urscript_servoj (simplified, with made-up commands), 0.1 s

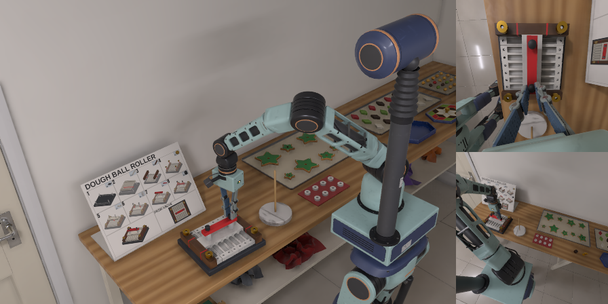R joints -72 45 -45 100 40 52 89, 420 327 130, 1 1 -100, 98 19 1, 16. Torso joints 449. Base. Camera -659 1147 1210, 68 -52 -52, -64 -77 -6
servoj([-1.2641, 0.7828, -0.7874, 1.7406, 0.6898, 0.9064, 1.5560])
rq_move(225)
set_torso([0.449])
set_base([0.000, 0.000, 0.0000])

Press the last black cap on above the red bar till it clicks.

servoj([-1.2501, 0.8084, -0.7680, 1.7387, 0.7054, 0.8882, 1.5471])
rq_move(241)
set_torso([0.448])
